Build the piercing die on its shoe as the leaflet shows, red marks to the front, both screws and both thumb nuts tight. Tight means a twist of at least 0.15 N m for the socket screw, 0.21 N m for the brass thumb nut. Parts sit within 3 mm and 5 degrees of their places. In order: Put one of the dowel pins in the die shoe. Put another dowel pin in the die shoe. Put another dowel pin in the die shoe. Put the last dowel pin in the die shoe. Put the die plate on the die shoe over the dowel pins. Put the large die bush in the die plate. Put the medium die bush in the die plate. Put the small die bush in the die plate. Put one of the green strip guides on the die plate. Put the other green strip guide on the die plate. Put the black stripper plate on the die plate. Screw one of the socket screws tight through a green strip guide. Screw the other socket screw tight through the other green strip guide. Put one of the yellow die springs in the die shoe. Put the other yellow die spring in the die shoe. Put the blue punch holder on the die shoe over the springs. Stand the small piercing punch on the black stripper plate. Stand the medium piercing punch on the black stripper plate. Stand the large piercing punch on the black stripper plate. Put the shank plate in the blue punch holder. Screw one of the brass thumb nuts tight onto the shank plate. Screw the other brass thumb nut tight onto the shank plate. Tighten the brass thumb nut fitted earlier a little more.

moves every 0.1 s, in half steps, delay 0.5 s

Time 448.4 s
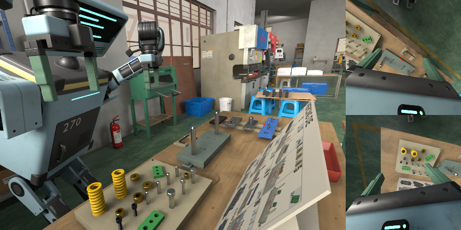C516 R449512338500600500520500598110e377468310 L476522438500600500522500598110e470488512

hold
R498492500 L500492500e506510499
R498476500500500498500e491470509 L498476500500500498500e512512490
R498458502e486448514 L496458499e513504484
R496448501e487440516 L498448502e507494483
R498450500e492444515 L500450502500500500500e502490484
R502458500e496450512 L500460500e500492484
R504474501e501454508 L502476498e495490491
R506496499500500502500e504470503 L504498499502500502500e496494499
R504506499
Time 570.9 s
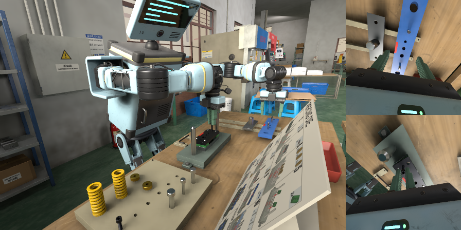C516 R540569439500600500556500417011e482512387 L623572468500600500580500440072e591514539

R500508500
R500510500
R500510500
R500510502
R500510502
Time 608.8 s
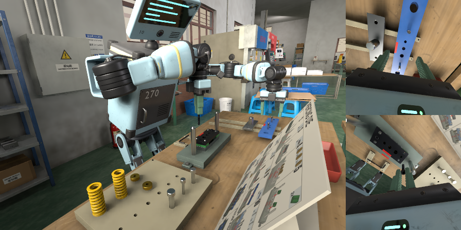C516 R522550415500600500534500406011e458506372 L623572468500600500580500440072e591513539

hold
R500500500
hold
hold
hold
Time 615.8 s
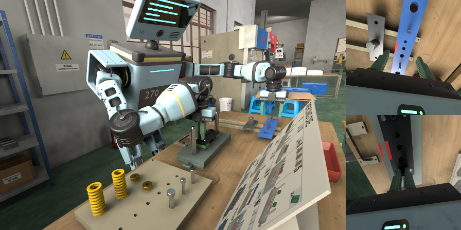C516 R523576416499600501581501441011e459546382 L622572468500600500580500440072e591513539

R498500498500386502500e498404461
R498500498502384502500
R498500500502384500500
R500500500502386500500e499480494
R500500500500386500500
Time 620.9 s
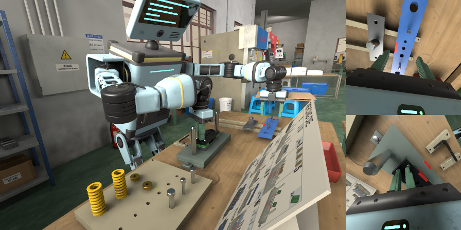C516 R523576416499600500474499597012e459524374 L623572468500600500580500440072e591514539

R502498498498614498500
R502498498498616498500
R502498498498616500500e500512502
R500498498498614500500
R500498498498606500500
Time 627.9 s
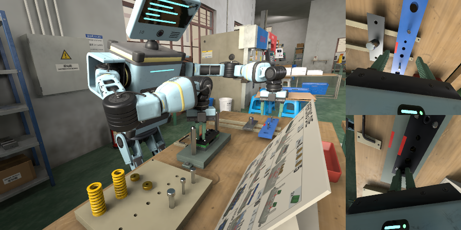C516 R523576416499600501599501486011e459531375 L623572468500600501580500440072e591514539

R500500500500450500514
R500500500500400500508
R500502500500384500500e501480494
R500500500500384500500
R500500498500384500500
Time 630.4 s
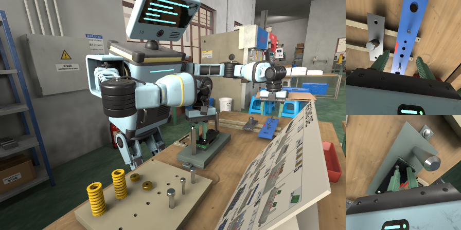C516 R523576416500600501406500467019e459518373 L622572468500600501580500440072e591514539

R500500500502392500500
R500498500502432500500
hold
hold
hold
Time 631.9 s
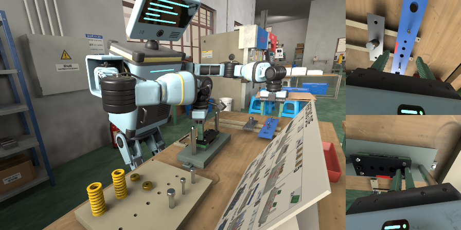C516 R523576416500600501460500408010e459517373 L623572468500600500580500440072e591513539

R500500500500616500500
R500500500500616500500
R502500500500616500500
R502500500500616500500e500508500
R502500500498616500500
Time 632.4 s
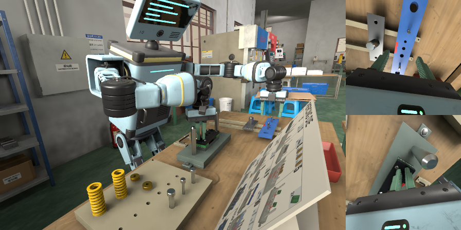C516 R523576416499600500400500495010e459520373 L623572468500600500580500440072e591514539

R502500500498616500500
R502500500500616498500
R502498500500616498500
R502498500498616498500e500508502
R502498500498618500500
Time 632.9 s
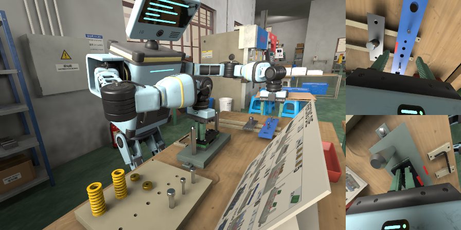C516 R523576416499600501451499587010e459522373 L622572468500600500580500440072e591514539

R502498500500616500500
R502498498500616498500
R502498498498616498500e498510502
R502498498498616498500
R502498498500616498500
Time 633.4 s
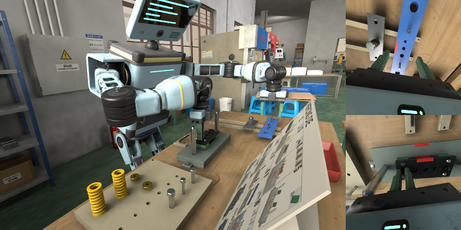C516 R523576416499600501557500582010e459526374 L622572468500600500580500440072e591514539

R500498498500610500500
R500498498500568500500e500504502
R500498498500524500500
hold
hold
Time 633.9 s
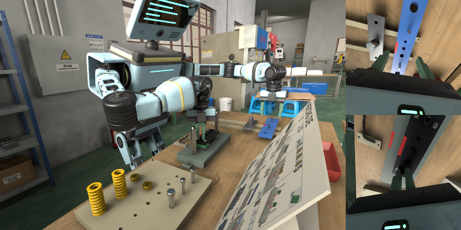C516 R523576417500600501599500486010e459530375 L622572468500600500580500440072e591513539

R500498498500450500514
R500498498500402500509
R500498498500386500500
R498502500500384500500e501480494
R500500500500386500500
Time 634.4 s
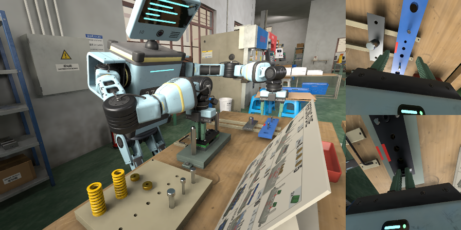C516 R523576417500600501578501438010e458532376 L623572468500600500580500440072e591513539

R500500500500386502500
R500500502500386500500
R500500502500386500500e501482496
R498500500500386500500
R500500500500386502500
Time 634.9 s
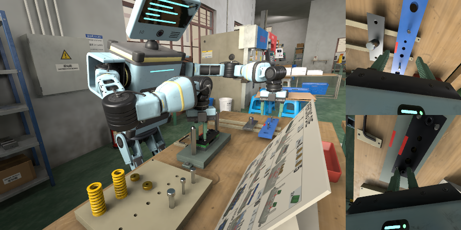C516 R523576416500600501599500513019e458529375 L623572468500600501580500440072e591514539

R500500500500386502500
R500500500500386500500e501484496
R500500500500386500500
R500500500500386500500
R500500500500386502500
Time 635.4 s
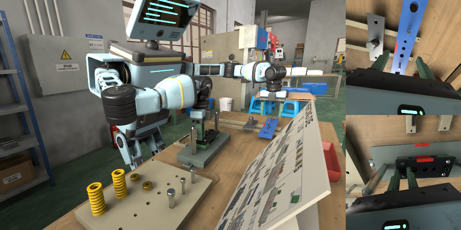C516 R523576416500600501535499594019e459525374 L623572468500600500580500440072e591513539

R500500500500386502500e500486498
R500498500502386500500
R500500500502386500500
R500500500500386500500
R500500500500394500500e502486498
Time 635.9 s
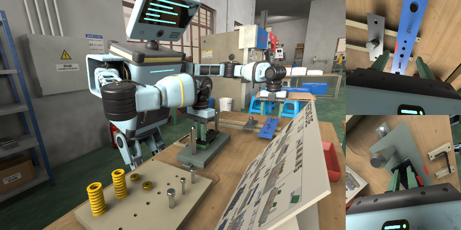C516 R523576416500600500433500574019e459522373 L622572468500600500580500440072e591514539

R500500500500434500500
R500500500500476500500
hold
hold
R500500500500548500481
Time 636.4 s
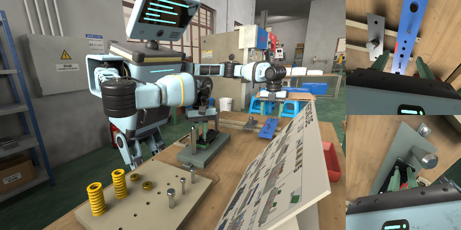C516 R523576416499600501403500475019e459519373 L622572468500600501580500440072e591514539

R500500500500592500500
R500500500500606500500
R500500500498608500500
R500500500498610500500e500504502
R500500500500608500500
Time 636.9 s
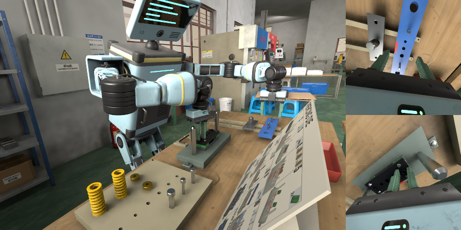C516 R523576416499600500415500447019e460518373 L623572468500600500580500440072e591514539

R500500500500608498500
R500500500500608500500
R500498500500608500500e500508500
R500498500500608500500
R500498500500608500500
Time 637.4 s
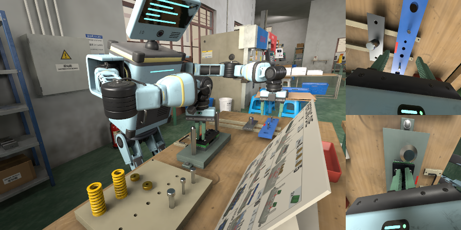C516 R523576416499600500408499540010e459520373 L623572468500600500580500440072e591514539

R500498500500608500500
R500498500498608500500e500506502
R500498500498608500500
R500498500500608500500
R500498500500608498500
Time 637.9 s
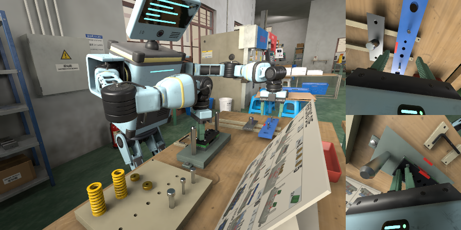C516 R523576416499600501487499599010e459523373 L623572468500600501580500440072e591514539

R500498500500610498500e500510502
R502498500500610500500
R502498500500610500500
R502498500500606500500
R502498500500582498500
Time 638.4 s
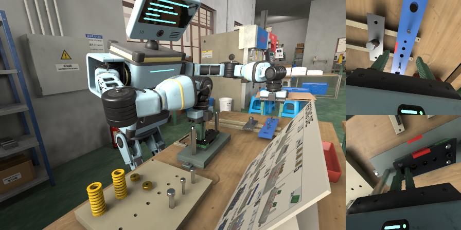C516 R523576416499600501578500562010e459527374 L623572468500600500580500440072e591513539

R502498500498554498500
R502500500498534500500e502498500
R502500500500522500500
hold
hold
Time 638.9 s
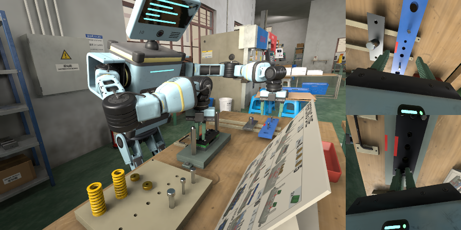C516 R523576416499600501594501466012e459531375 L622572468500600500580500440072e591514539

hold
R502500500500454500514
R502500500500408500509
R500500500500392500500
R498500498500398500500e499480494
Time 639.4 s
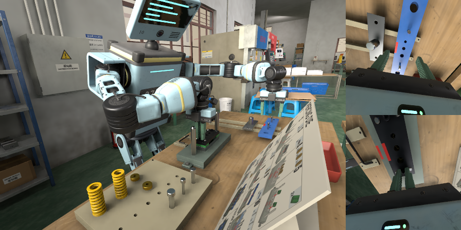C516 R523576416500600501578501438010e459532376 L622572468500600500580500440072e591514539

R498500500500436500500
hold
R500500500
hold
hold
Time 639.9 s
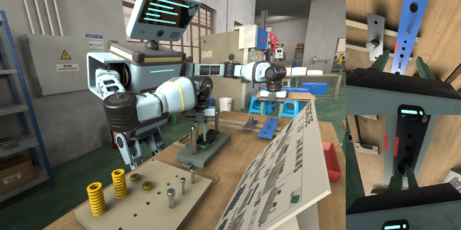C516 R523576416500600500599500488019e459530375 L623572468500600500580500440072e591514539

hold
R500500500500534500481
R500500500500570500500
R500500500500582500500
R502500500500580500500
R502500500500564500500
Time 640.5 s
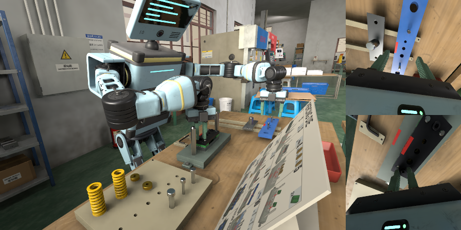C516 R523576416500600500599500516019e459528374 L623572468500600500580500440072e591514539

R502500500500548498500e500502500
R502500500500532498500
R502500500500520500500
R502500500500512500500
hold
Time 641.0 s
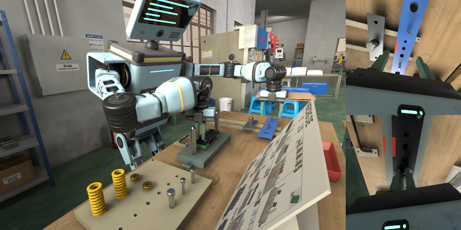C516 R523576416499600501592501460011e459531375 L622572468500600500580500440072e591514539

hold
R502500500500502500514
R502500500500502500512
hold
hold
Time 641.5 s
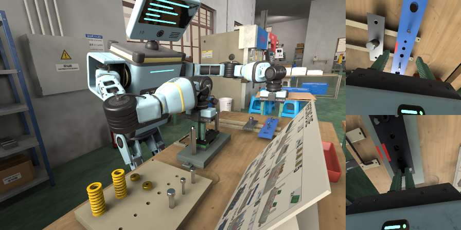C516 R523576416499600501577501437010e459532375 L622572468500600500580500440072e591514539

hold
hold
R498480500
R496456497
R491428491500498500500e498448488
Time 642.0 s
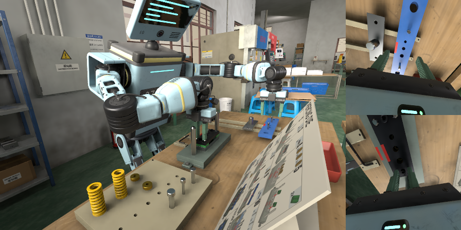C516 R523576416499600501576501436022e459532376 L623572468500600500580500440072e591514539

R482416483500498500525e487414476
R465422466500496500500e460404468
R443442451500494502500e434436468
R432462437500494500500e413470471
R425488432500492500500e403494475
R424500428500492500500e397500483
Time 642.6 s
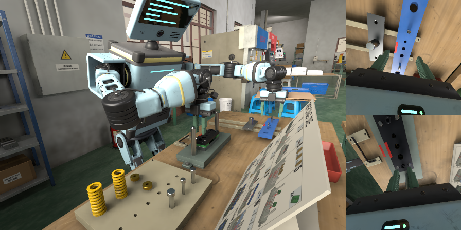C516 R522567416500600501577501436022e459526374 L623572468500600501580500440072e591514539

R424502428500492502500e398500491
R424500428500492502500e397498497
R423502430500492500500e398496503
R423502430500492500500
R424500428500492502500
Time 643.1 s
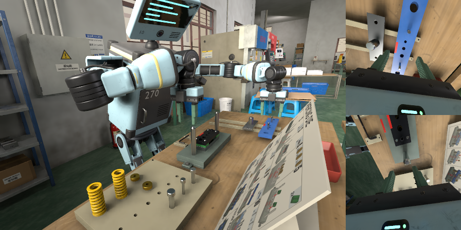C516 R507553401500600500580500440047e440512366 L622572468500600500580500440072e591514539

R424504428500492502500
R424508428500494500500
R424510428500494500500
R425514430500492500500
R433524435500492500500
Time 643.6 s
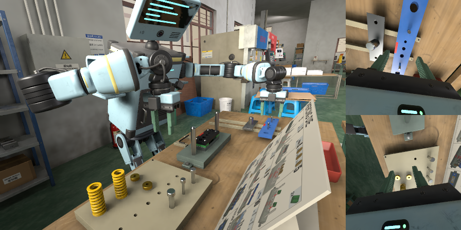C516 R486553381500600500585500447047e411511366 L622572468500600501580500440072e591514539

R441536445500494502500
R465540466
R488536488
R498524498
R502510500
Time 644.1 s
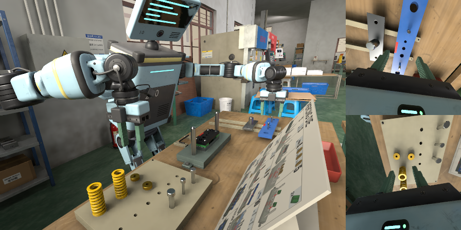C516 R464555361500600500588500453047e389510373 L622572468500600500580500440072e591514539

R502504500
hold
hold
hold
hold
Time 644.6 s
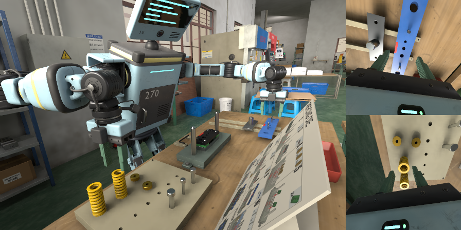C516 R456565353499600500590501456047e383510376 L623572468500600500580500440072e591514539

R500510500500500498500
R500522500
R500528500
R502528500
R502526500
R500522498
